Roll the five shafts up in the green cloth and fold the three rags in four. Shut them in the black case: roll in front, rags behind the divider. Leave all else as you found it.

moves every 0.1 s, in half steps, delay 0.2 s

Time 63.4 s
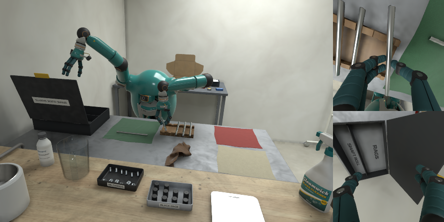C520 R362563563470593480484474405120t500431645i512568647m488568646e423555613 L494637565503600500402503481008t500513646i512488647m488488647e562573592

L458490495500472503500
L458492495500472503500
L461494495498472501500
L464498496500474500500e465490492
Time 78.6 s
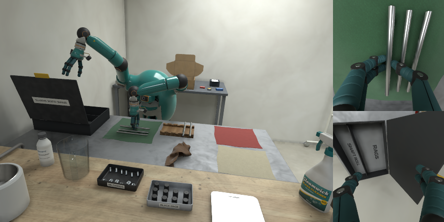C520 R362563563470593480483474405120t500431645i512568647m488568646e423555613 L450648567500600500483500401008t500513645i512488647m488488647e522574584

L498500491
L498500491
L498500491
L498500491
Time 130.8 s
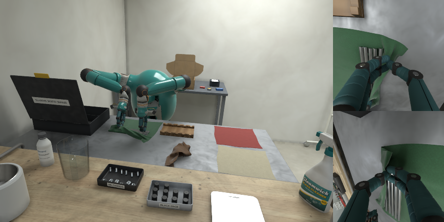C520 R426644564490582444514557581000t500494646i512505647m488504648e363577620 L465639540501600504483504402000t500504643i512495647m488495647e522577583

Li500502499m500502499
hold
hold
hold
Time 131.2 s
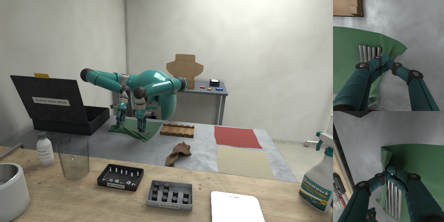C520 R426644564490582443514557581000t500494646i512505647m488504648e363577620 L464639538502600509483509402000t500504644i512495647m488495647e520578583

Lt500508504i500494503m500493503
Lt500525508i500473507m500473507
Lt500552507i500450505m500453505
Lt500555500i500444499m500440497
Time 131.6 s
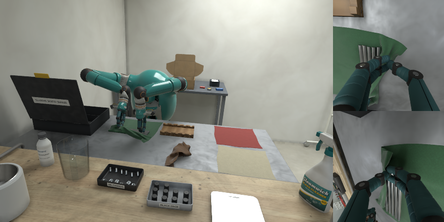C520 R426644564490582444514557581000t500494646i512505647m488504648e363577620 L464639538502600508483509402000t500508646i512492648m488492648e520578583

Lt500540496i500462496m500458494
Lt500526493i500476494m500473493
Li500487496
hold
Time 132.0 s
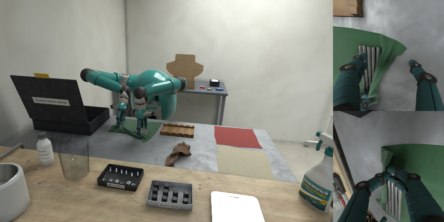C520 R426644564490582444514557581000t500494646i512505647m488504648e363577620 L464639538502600508483509402113t500565649i512437651m488434649e520578583

Lt500502499i500496498
Lt500502500
Lt500501500
hold
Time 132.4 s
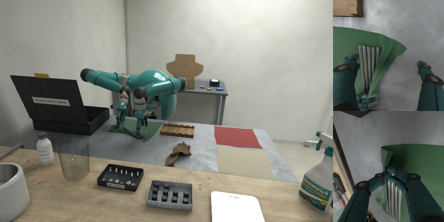C520 R426644564490582444514557581000t500494646i512505647m488504648e363577620 L464639538502600508483509402126t500574645i512427647m488426647e520578583

Lt500498500i500501500m500502500
Lt500490500i500510500m500510500
L500502500t500488500i500512500m500512500
Lt500489500i500511500m500511500
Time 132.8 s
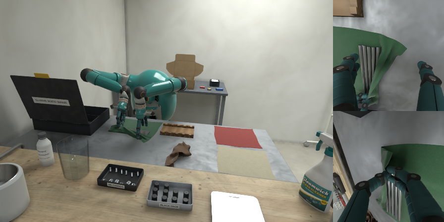C520 R426644564490582444514557581000t500494646i512505647m488504648e363577620 L464639538502600508483509402126t500575646i512427647m488426647e520578583

Lt500492500i500511500m500511500
Lt500494500i500511500m500511500
Lt500494500i500511500m500511500
Lt500494500i500511500m500511500
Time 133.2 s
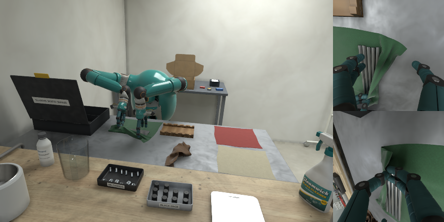C520 R426644564490582444514557581000t500494646i512505647m488504648e363577620 L464640538502600508483509402100t500560646i512443647m488443647e520578583

Lt500493500i500511500m500511500
Lt500492500i500511500m500511500
Lt500492500i500512500m500512500
Lt500491500i500512500m500512500
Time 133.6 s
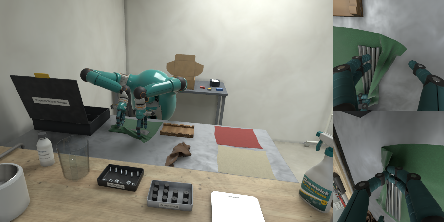C520 R426644564490582444514557581000t500494646i512505647m488504648e363577620 L464640538502600508483509402079t500552646i512456647m488456647e520578583

Lt500491500i500512500m500512500
Lt500491500i500512500m500512500
Lt500489500i500506500m500506500
Lt500488500i500506500m500506500
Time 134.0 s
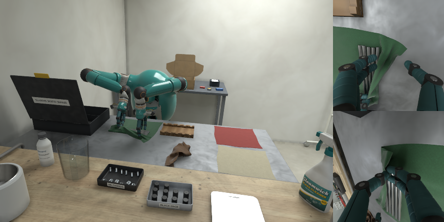C520 R426644564490582444514557581000t500494646i512505647m488504648e363577620 L464640538502600508483509402055t500542646i512470647m488470647e520578583

Lt500487500
Lt500498499i500503499m500503499
Lt500495498i500505498m500506498
Lt500498500i500501500m500501500
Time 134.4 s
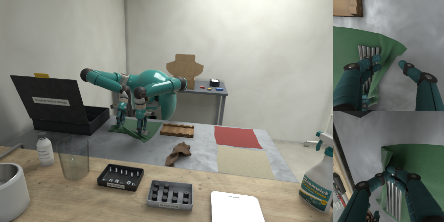C520 R426644564490582443514557581000t500494646i512505647m488504648e363577620 L464640538502600508483509402034t500528646i512477647m488477647e520578583

Lt500493499i500503500m500503500
Lt500490498i500506499m500505499
Lt500498500i500498500m500498500
hold
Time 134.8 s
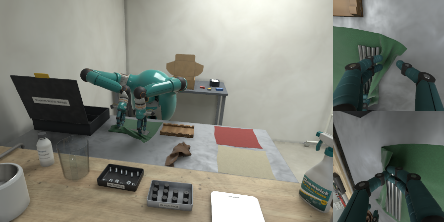C520 R426644564490582444514557581000t500494646i512505647m488504648e363577620 L464640538502600508483509402026t500524645i512480646m488480646e520578583

hold
L500502500
hold
L500504500
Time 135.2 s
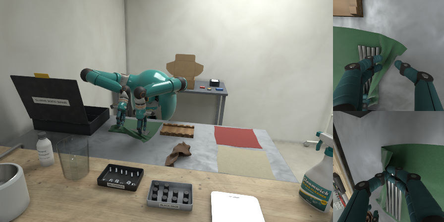C520 R426644564490582444514557581000t500494646i512505647m488504648e363577620 L464640538502600508483509402027t500523645i512478646m488478646e520578583

hold
L499504498
hold
L500504500
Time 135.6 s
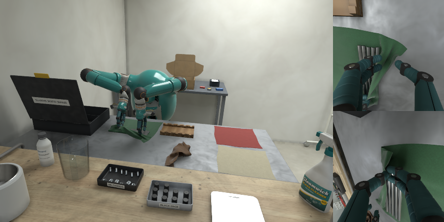C520 R426644564490582444514557581000t500494646i512505647m488504648e363577620 L464640538502600508483509402028t500523645i512478646m488478646e519578583

hold
L502502499
L502502499
L500504500
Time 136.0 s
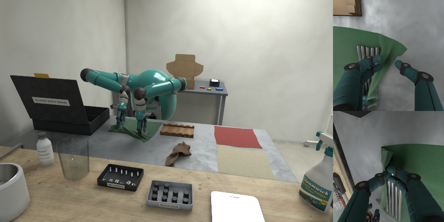C520 R426644564490582444514557581000t500494646i512505647m488504648e363577620 L464641538502600508483509402028t500523645i512478646m488478646e520579583

L500504500
L499504498
hold
L500502500
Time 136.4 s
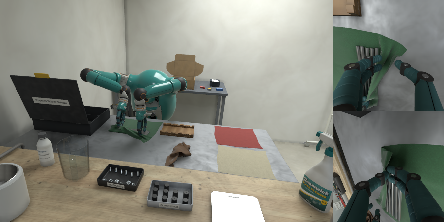C520 R426644564490582444514557581000t500494646i512505647m488504648e363577620 L464641538502600508483509402028t500523645i512478646m488478646e519579583

L500504500
hold
hold
L500502500
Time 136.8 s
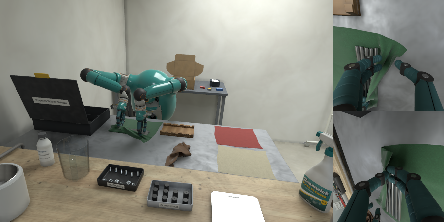C520 R426644564490582443514557581000t500494646i512505647m488504648e363577620 L464642538502600508483509402028t500523645i512478646m488478646e519580582

L500504500
hold
L500502500
hold
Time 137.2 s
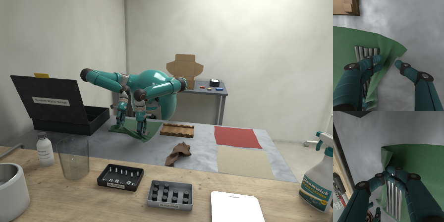C520 R426644564490582444514557581000t500494646i512505647m488504648e363577620 L464643538502600508483509402028t500523645i512478646m488478646e519580582

L500502500
L499502498
L499502498
L500502500
hold
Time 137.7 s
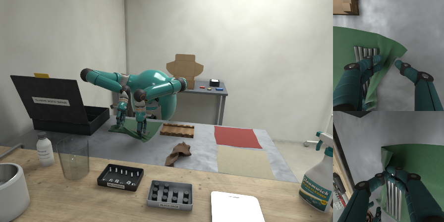C520 R426644564490582444514557581000t500494646i512505647m488504648e363577620 L464643538502600508483509402028t500523645i512478646m488478646e519580582

hold
L502506499
L504512499
L506516498498500501500
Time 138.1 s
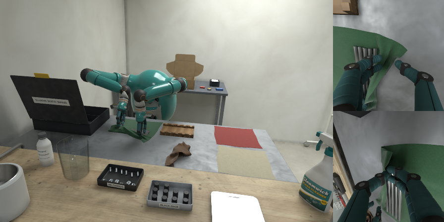C520 R426644564490582443514557581000t500494646i512505647m488504648e363577620 L464644538502600508483509402028t500523645i512478646m488478646e519580582

L506514498
L506514498
L506514498498500501500
L504512499497500500500
